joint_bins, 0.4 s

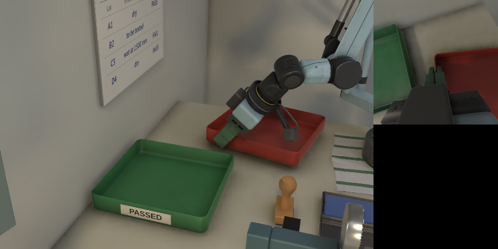R joints 20 21 161 -24 63 40, 317 -201 933, 30 -50 -81, -82 -57 5, 7. Camera 760 482 1374, -41 -79 -45, -89 46 1

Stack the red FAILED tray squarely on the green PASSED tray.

110 96 61 119 137 138 0
